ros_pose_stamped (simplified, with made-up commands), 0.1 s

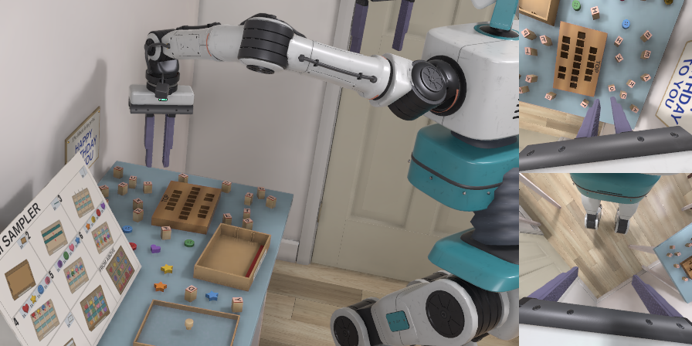R 372 20 294, 0 0 -100, 0 100 0, 128. L 445 550 66, 0 0 -100, 37 93 0, 25. Base. Camera -837 1317 817, 69 -57 -45, -58 -80 12
right_pose: {position: {x: 0.3716, y: 0.0205, z: 0.2945}, orientation: {x: 0.000, y: -1.000, z: 0.000, w: 0.000}}
right_gripper: {position: 0.1280}
left_pose: {position: {x: 0.4453, y: 0.5502, z: 0.0658}, orientation: {x: 0.191, y: 0.982, z: -0.001, w: 0.002}}
left_gripper: {position: 0.0249}
base: {forward: 0.0000, left: 0.0000, turn_left: 0.000}

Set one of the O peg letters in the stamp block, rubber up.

right_pose: {position: {x: 0.3717, y: 0.0203, z: 0.2945}, orientation: {x: 0.000, y: -1.000, z: 0.000, w: 0.000}}
left_pose: {position: {x: 0.4322, y: 0.5733, z: 0.0624}, orientation: {x: 0.172, y: 0.985, z: -0.001, w: 0.002}}
base: {forward: -0.0001, left: -0.0001, turn_left: 0.000}
